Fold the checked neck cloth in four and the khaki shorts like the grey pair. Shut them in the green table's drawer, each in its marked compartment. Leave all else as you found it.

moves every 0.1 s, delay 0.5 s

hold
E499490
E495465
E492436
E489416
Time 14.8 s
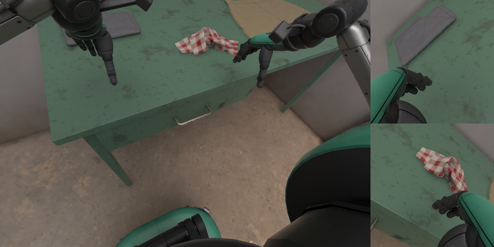C556 R557578349500600500459500591096t515488623i521606624m504606625r487607622l472604602e615566269 L459572338500600500542500409096t515512623i521394624m504394625r487393622l472396602e409548259 E475545

E490419
E493444
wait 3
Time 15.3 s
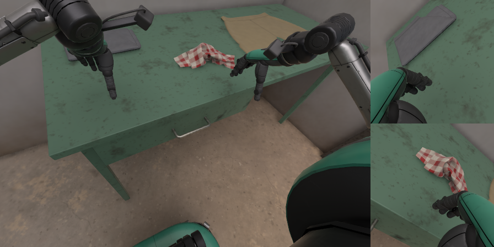C550 R555580349500600500457500590096t515488623i521606624m504606625r487607622l472604602e615567269 L457574336500600500543500410096t515512623i521394624m504394625r487393622l472396602e408549256 E474539

hold
hold
hold
R500499500 L500499500
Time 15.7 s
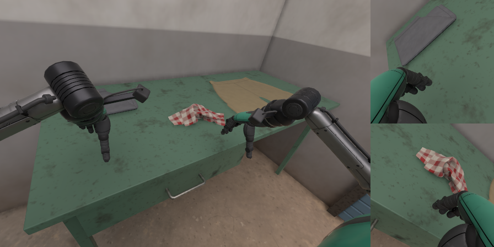C535 R551585349500600500454500589096t515488623i521606624m504606625r487607622l472604602e614573271 L454580332500600500546500411096t515512623i521394624m504394625r487393622l472396602e408555251 E472523

R500496500 L500496500
R500491499e498496500 L500490499e506500498
R500484499e497490498 L500484499501500500500e509497496
R501478499501500500500e498482497 L501478499e511489494
R501477499e500477498 L501476498e510484494
R500473500e500475500 L501472499e511481495
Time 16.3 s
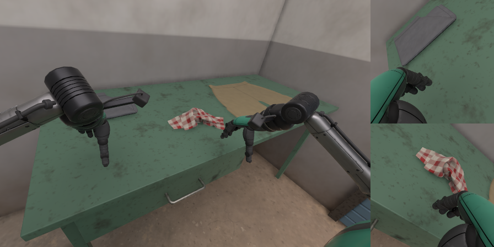C534 R551585349500600500454500589096t515488623i521606624m504606625r487607622l472604602e614573271 L454580332500600500546500411096t515512623i521394624m504394625r487393622l472396602e408555251 E472522

R500472500e500474500 L500472500e510480495
R500473500e501475499 L500474500e509479495
R500476500e501476498 L500477500e508480495
R500478500e501476498 L500478500e508480495
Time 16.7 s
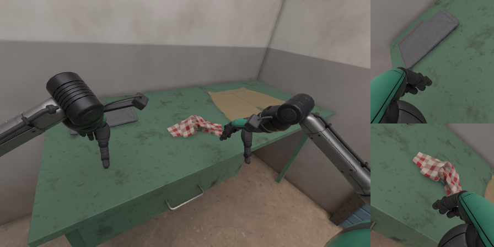C532 R549586352500600500454500589096t515488623i521606624m504606625r487607622l472604602e611577275 L452580335500600501547501412096t515512623i521394624m504394625r487393622l472396602e409561252 E472522

R500478500e501476498 L500478500e507480495
R500479500e501477497 L500479500e507480495
R500479500e500477498 L500480500e507480495
R500478500e500477498 L500478500e507479496
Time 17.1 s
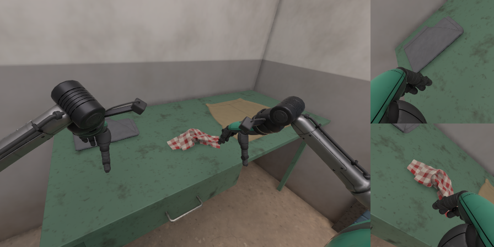C530 R546587357500600500453500588096t515488623i521606624m504606625r487607622l472604602e608578281 L449581340500600501547501412096t515512623i521394624m504394625r487393622l472396602e411565255 E472522

R500477500e500477498 L500477500e507479496
R500478499e501476498 L500478500e507480496
R500478500e501477498 L500478500e507480496
R500478500e500477499 L500478500e507480497
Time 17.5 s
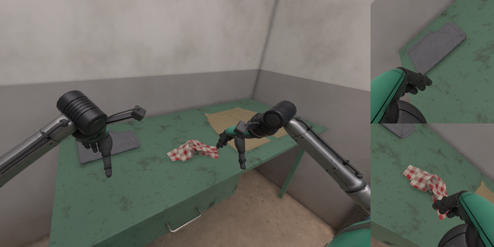C527 R544589362500600500453500588096t515488623i521606624m504606625r487607622l472604602e606579285 L447583344500600501547501412096t515512623i521394624m504394625r487393622l472396602e412567257 E472522

R500478500e500477499 L500478500e507480497
R499479500e500477499 L500479500e507481497
R500478500e499478499 L500479500e507481497
R500478500e499478499 L499479500e507481497
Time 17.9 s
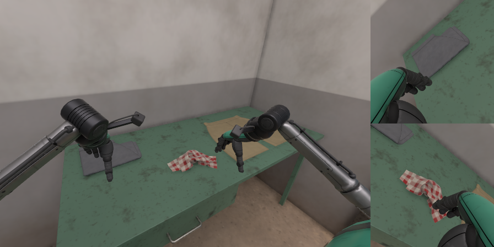C526 R542590365500600500453500588096t515488623i521606624m504606625r487607622l472604602e604580288 L445584347500600501547501412096t515512623i521394624m504394625r487393622l472396602e413569259 E472522

R500479500e499478499 L499479500e508482498
R500482500e499479498 L500483500e508484497
R500487500e499482497 L500487500e508487497
R500492500 L500492500e507495498
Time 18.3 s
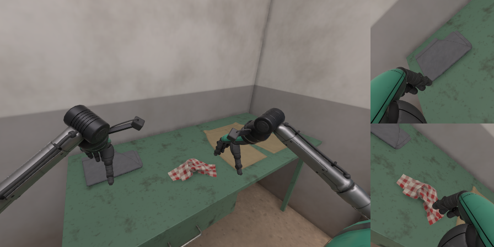C524 R540591368500600500453500588096t515488623i521606624m504606625r487607622l472604602e603580291 L443585350500600501547501412096t515512623i521394624m504394625r487393622l472396602e414571260 E472522

L500498500e506501500
R499500500499500500500 Le503504501
L499498501500500500500
R500499500
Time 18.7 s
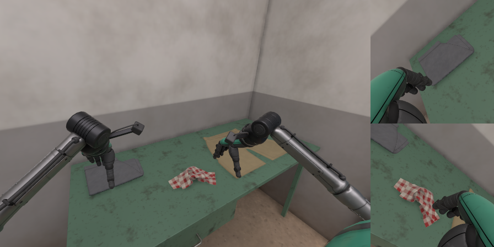C523 R539593371500600500453500588096t515488623i521606624m504606625r487607622l472604602e601582293 L442588353499600501547501412096t515512623i521394624m504394625r487393622l472396602e416574261 E472522

hold
E503504
E519523
E545554
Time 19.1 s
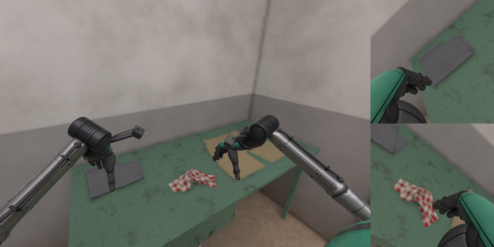C523 R538595371500600500453501588096t515488623i521606624m504606625r487607622l472604602e601581292 L442589353500600501547501412096t515512623i521394624m504394625r487393622l472396602e418576261 E472522

E571587
E588607
E589608
E572588
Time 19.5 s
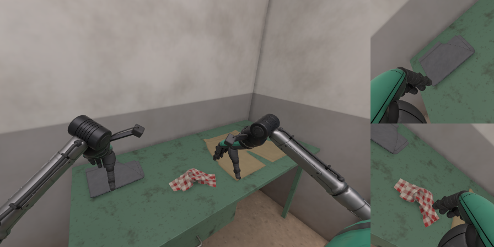C523 R539594371500600499453501588096t515488623i521606624m504606625r487607622l472604602e601581292 L442589353500600500547501412096t515512623i521394624m504394625r487393622l472396602e418575262 E472522

E545555
hold
hold
hold
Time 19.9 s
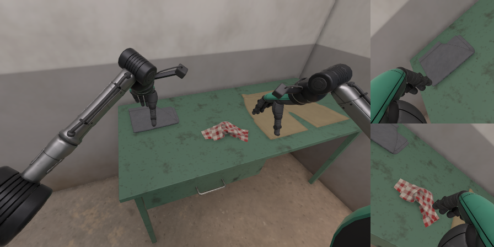C543 R577587356500600499480501598096t515488623i521606624m504606625r487607622l472604602e615574263 L479582366500600501521501402096t515512623i521394624m504394625r487393622l472396602e430568285 E488542

hold
hold
hold
B500499500
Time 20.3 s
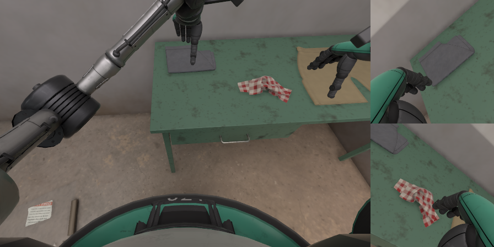C557 R601583341500600499500501600096t515488623i521606624m504606625r487607622l472604602e619569243 L507577371500600501501501400096t515512623i521394624m504394625r487393622l472396602e443564301 E500556

B503495500
B507487501
B511478502
B515469503
B519461503
B522454504
B525448504
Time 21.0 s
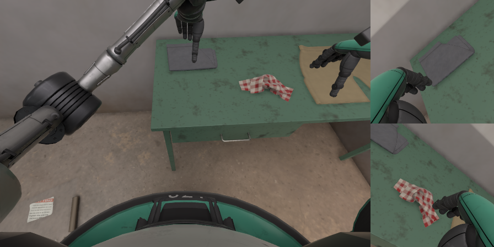C557 R601582341500600499500501600096t515488623i521606624m504606625r487607622l472604602e620569242 L507577371500600501500501400096t515512623i521394624m504394625r487393622l472396602e444564301 E500556

L501500500 B527444505
B529440505
B531437505
B532434505
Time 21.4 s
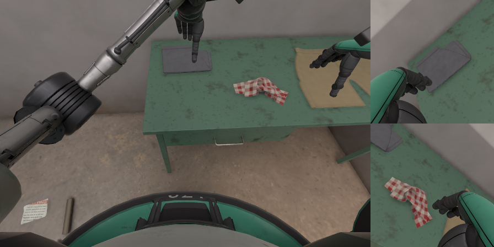C557 R601582341500600500500500600096t515488623i521606624m504606625r487607622l472604602e620569243 L507577371500600501500501400096t515512623i521394624m504394625r487393622l472396602e444564301 E500556

B533433505
B532434506
B531436505
B529440505
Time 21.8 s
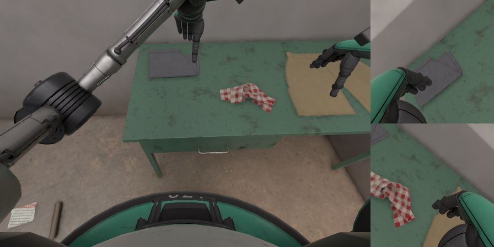C557 R601583341500600499500501600096t515488623i521606624m504606625r487607622l472604602e620569242 L507577371500600501500501400096t515512623i521394624m504394625r487393622l472396602e443564301 E500556

B528444505
R498498499 B525449505
B522454504
B519461503
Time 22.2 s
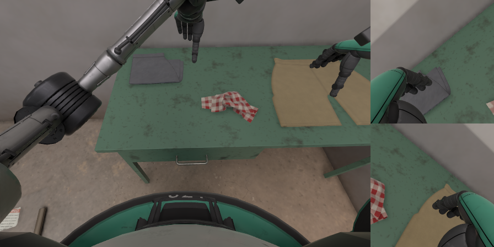C557 R601583341500600499500501600096t515488623i521606624m504606625r487607622l472604602e619569242 L507577371500600501500501400096t515512623i521394624m504394625r487393622l472396602e443564301 E500556

B515469502
B511477501
B507486501
hold
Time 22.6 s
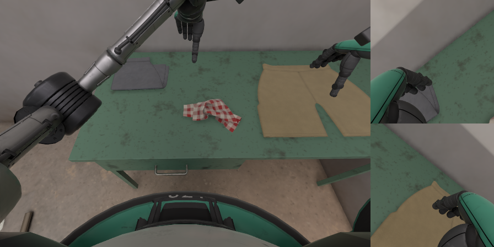C557 R601583341500600499500501600096t515488623i521606624m504606625r487607622l472604602e621569244 L507577371500600501500501400096t515512623i521394624m504394625r487393622l472396602e445564302 E500556

hold
hold
hold
hold
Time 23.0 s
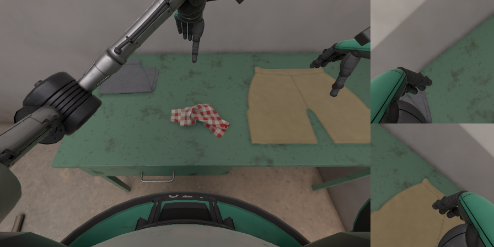C557 R601583341499600499500501600096t515488623i521606624m504606625r487607622l472604602e618569242 L507577371499600500500500400096t515512623i521394624m504394625r487393622l472396602e442563300 E500556

hold
hold
hold
hold
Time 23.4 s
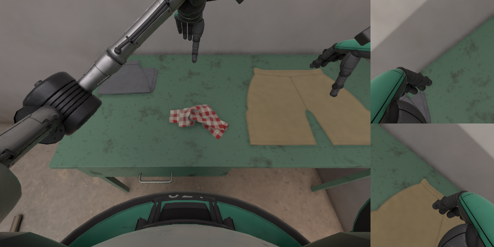C557 R601582341500600499500501600096t515488623i521606624m504606625r487607622l472604602e620569242 L507577371500600501500501400096t515512623i521394624m504394625r487393622l472396602e444564301 E500556

hold
Rr500498500
Ri501500500m501500500r500475500l501490505
Ri502500500m502500500r501445484l504460505
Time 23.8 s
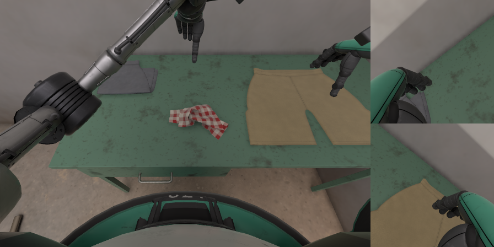C557 R601583341500600499500501600096t515488623i521606624m504606625r487607622l472604602e619569242 L507577371500600501500501400096t515512623i521394624m504394625r487393622l472396602e443564301 E500556

Ri502500500r502442458l507438483
Rr502464448l506450456
Rr501489463l503478457
Rr501499485l500499478
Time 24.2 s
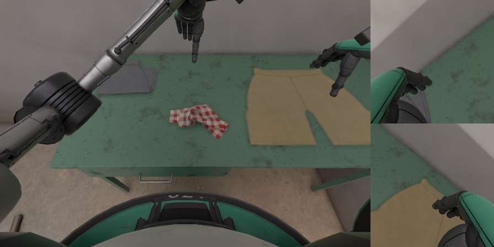C557 R601582341500600499500501600096t515488623i521606624m504606625r487606622l472604602e619569242 L507577371500600501500501400096t515512623i521394624m504394625r487393622l472396602e443564301 E500556

Rr501500496l501500494
R499501500t500503501i500494501m500497500l500500496 L499500500
R495505499t500509501i500488501m500491500r500500499 L495501498500501499500
R489510499t500512501i501486501m500488500 L491503495500501497500e485503498
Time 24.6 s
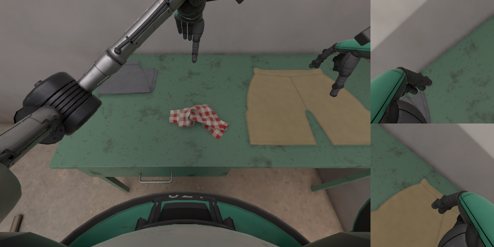C557 R601583341500600499500501600096t515488623i523605624m506606625r489541582l478541586e619569242 L507577371500600501500501400096t515512623i521394624m504394625r487393622l472396602e443564301 E500556

R481516498500499500500t500512500i501488500m500488500 L485505493499502496500
R475522497t500511500i500489500m500488500 L479507491499502494500
R470527497500499500500t500512500i500489500m501488500 L475508489499503493500
R467530497500499500500t500514500i500489500m501488500 L472509488499503492500
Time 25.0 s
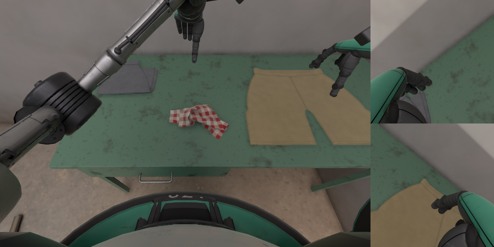C557 R601583341500600499500501600096t515488623i523604625m506606625r490540567l479538562e619569242 L507577371500600501500501400096t515512623i521394624m504394625r487393622l472396602e443564301 E500556

R466531496t500512500i500489500m500488500 L472509488499504492500
R466532496500499500500t500510500i500495500m500489500 L471510487498504492500
R466532497501498500500t500502500i500496500m500495500 L471510487498504492500
R466532497t500502500m500497500 L472510488499503492500
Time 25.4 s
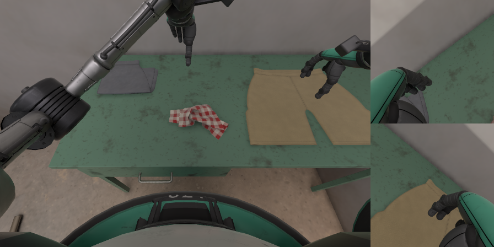C557 R594589340500600499499501600070t515503624i524586626m506590625r490540566l478539560e618572241 L502579368505600500498500400096t515512623i521394624m504394625r487393622l472396602e435567299 E500556

R466531496500499500500i500497500 L472509488499503492500
R466531496500499500500t500507499i499496499m500495499r500500498l501501498 L472509488499504492500
R466531497t500501500i500499500m500499500r499500500l501500499 L471510488498504492500
R466532497500499501500t500501500i500502500m500501500r500500501 L472510488498503492500e473502472
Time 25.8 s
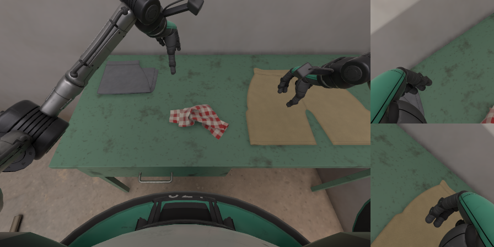C557 R581602339500600499498501600041t515518624i524573626m506575625r490540566l478539560e614577240 L491583363516599498493499400096t515512623i521394624m504394625r487393622l472396602e422574291 E500556

R466532496500498501500t500499500 L472510488499503492500
R467532496 L472510487499504492500
R466532496500499500500 L471511487498504492500
R467531497500499500500 L472510488499503493500
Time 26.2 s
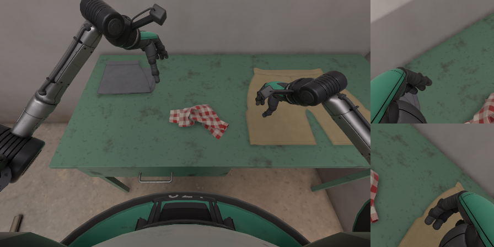C557 R568613337500600499496501600036t515520624i524571626m506572625r490540566l478539560e608584240 L481586359526596496488499401096t515512623i521394624m504394625r487393622l472396602e410578280 E500556

R470528497 L475509490499503493500
R474524497501499500500 L479507491499503494500
R481518498 L484505493499502495500
R487512499 L489504495
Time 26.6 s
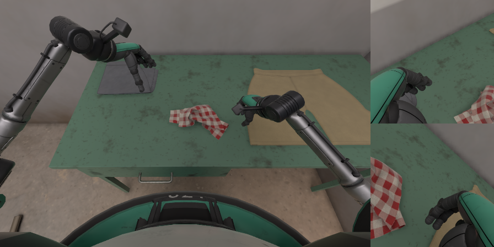C557 R553628336500600499494501600035t515522624i524572625m506572625r490540566l479539559e600591241 L468591353538592493482499402096t515512623i521394624m504394625r487393622l472396602e400579268 E500556

R494506500
hold
hold
L500500500
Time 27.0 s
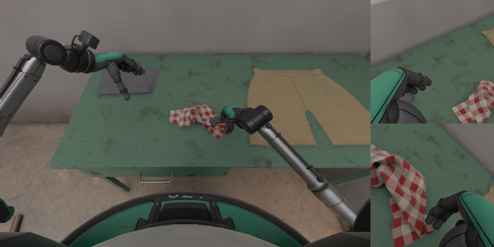C557 R540640335500600500493500600035t515522624i524572625m506572625r490540566l479539559e592597241 L458594348546588489478500403096t515512623i521394624m504394625r487393622l472396602e393578258 E500556

hold
hold
R501499499
hold
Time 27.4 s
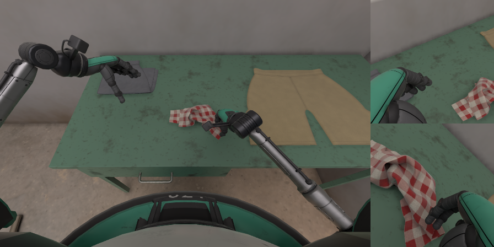C557 R537644335500600500492500600035t515522624i524572625m506572625r490540566l479539559e589598241 L455595347548587489477500403096t515512623i521394624m504394625r487393622l472396602e392578255 E500556

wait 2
R499503499
R498507497500501500500
R498510496
R498512496500502500500
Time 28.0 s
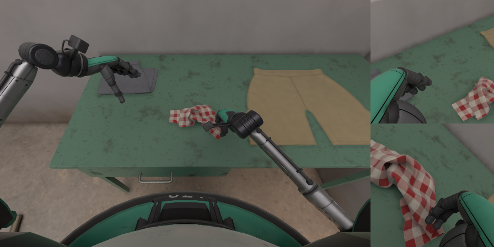C557 R537643334500600500492500600035t515522624i524572625m506572625r490540566l479539559e589598241 L455596347548587489477500403096t515512623i521394624m504394625r487393622l472396602e392578255 E500556

R499513497
R499513498500502500500
R500512500
R500510500
R500505500
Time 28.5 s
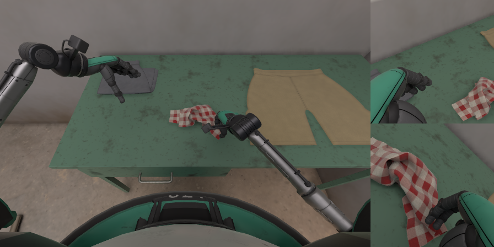C557 R536646333500600500493500600035t515522624i524572625m506572625r490540566l479539559e588598240 L455596347548587489477500403096t515512623i521394624m504394625r487393622l472396602e392578255 E500556

hold
R500500500
hold
hold
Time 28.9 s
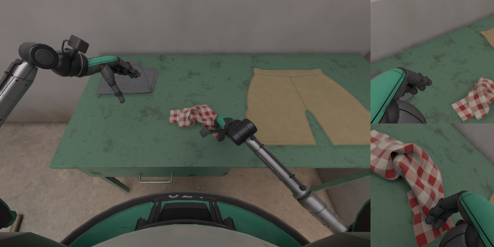C557 R536651333500600500496500600035t515522624i524572625m506572625r490540566l479539559e587599238 L455596347548587489477500403096t515512623i521394624m504394625r487393622l472396602e392578255 E500556

R500501500
R500502500
hold
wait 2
R500501500
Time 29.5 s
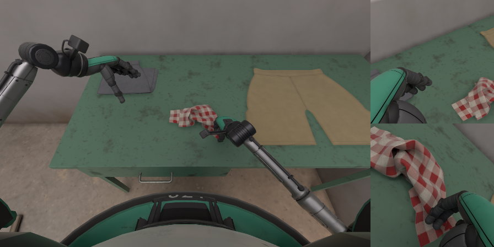C557 R536653333500600500496500600035t515522624i524572625m506572625r490540566l479539559e586599238 L455596347548587489477500403096t515512623i521394624m504394625r487393622l472396602e392578255 E500556

R500502500
hold
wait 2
R500501500
R500502500
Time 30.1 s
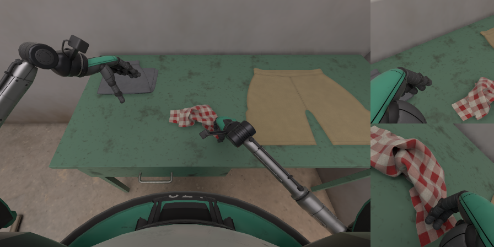C557 R536653333500600500496500600035t515522624i524572625m506572625r490540566l479539559e586599238 L455596347548587489477500403096t515512623i521394624m504394625r487393622l472396602e392578255 E500556

hold
hold
hold
R500501500
R500502500
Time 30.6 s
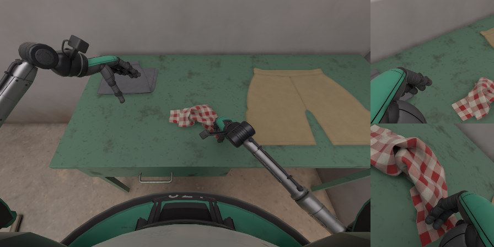C557 R536654333500600500496500600035t515522624i524572625m506572625r490540566l479539559e586599238 L455596347548587489477500403096t515512623i521394624m504394625r487393622l472396602e392578255 E500556

hold
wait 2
R500501500
R500502500
hold
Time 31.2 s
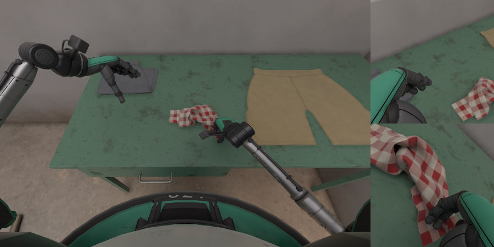C557 R536655333500600500496500600035t515522624i524572625m506572625r490540566l479539559e586600238 L455596347548587489477500403096t515512623i521394624m504394625r487393622l472396602e392578255 E500556

hold
Rt500504500i500495500m500495500
hold
R500502499t500504500i500495500m500495500
Rt500503500i500495500m500495500
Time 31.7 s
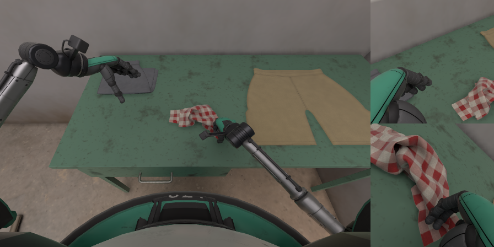C557 R536655333500600500496500600035t515522624i524572625m506572625r490540566l479539559e586600238 L455596347548587489477500403096t515512623i521394624m504394625r487393622l472396602e392578255 E500556

Rt500503500i500495500m500495500
Rt500503500i500495500m500495500
Rt500504500i500495500m500495500
R501502500t500504500i500495500m500495500
Rt500504500i500495500m500495500
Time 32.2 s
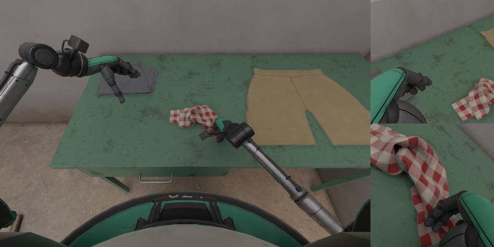C557 R536655333500600500496500600025t515526624i524567625m506566625r490540566l479539559e586600238 L455596347548587489477500403096t515512623i521394624m504394625r487393622l472396602e392578255 E500556

Rt500504500i500495500m500495500
Rt500505500i500495500m500495500
Rt500505500i500495500m500495500
Rt500506500i500495500m500495500
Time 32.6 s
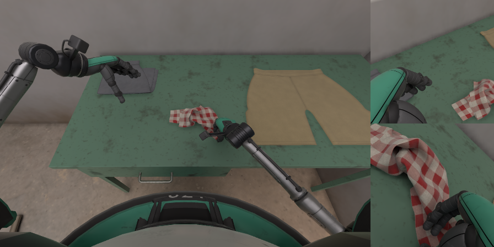C557 R536655333500600500496500600016t515529624i524560625m506560625r490540566l479539559e586600238 L455596347548587489477500403096t515512623i521394624m504394625r487393622l472396602e392578255 E500556

Rt500506500i500495500m500495500
Rt500507500i500495499m500495500
Rt500508499
Rt500509499
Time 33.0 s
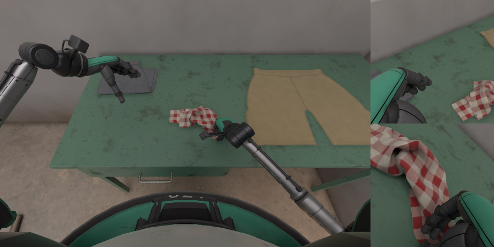C557 R536655333500600500496500600006t515532625i524554625m506554625r490540566l479539559e586600238 L455596347548587489477500403096t515512623i521394624m504394625r487393622l472396602e392578255 E500556

Rt500509499
Rt499509499
Rt500510497i499496499m499496498
Rt501523491i496490496m498490495r500500497l500501498
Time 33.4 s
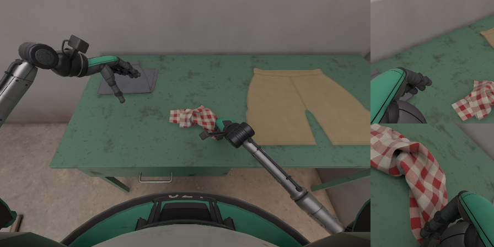C557 R536655333500600500496500600000t515536626i524548625m507548626r490540566l479539559e586600238 L455595347548587489477500403096t515512623i521394624m504394625r487393622l472396602e392578255 E500556

Rt503535484i494485493m498485491l500500497
Rt504536482i494484492m499486490r500500497
Ri494484492r500500497l501500498
Rt504531484m499488492r500500497l501501498
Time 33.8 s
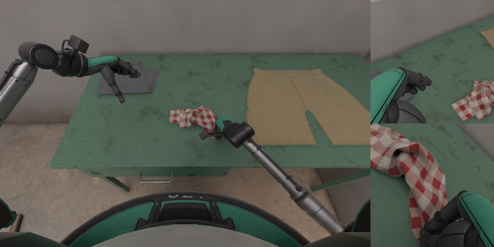C557 R536655333500600500496500600000t516539626i524548625m507548626r490540566l479539559e586600238 L455595347548587489477500403096t515512623i521394624m504394625r487393622l472396602e392578255 E500556

Rr500500497l501501498
Rt503531484r500500497l500500498
Rl500500498
Rr500501497l500500498
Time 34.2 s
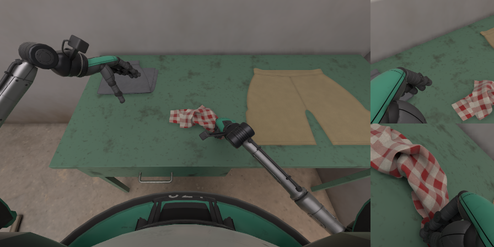C557 R536655333500600500496500600000t516546624i524548625m505544624r490540563l479539557e586600238 L455596347548587489477500403096t515512623i521394624m504394625r487393622l472396602e392578255 E500556

Rl500501498
hold
Rr499501499l500501499
Rl500501499
Rr499501499
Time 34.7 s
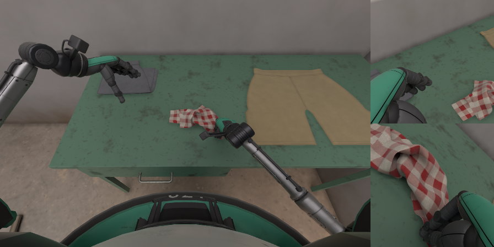C557 R536655333500600500496500600000t516547624i525548625m506544624r491540559l479540553e586600238 L455595347548587489477500403096t515512623i521394624m504394625r487393622l472396602e392578255 E500556

Rr500502499
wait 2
R500497500
R500492501
R499487502
R499483502
R499481502
R499481502
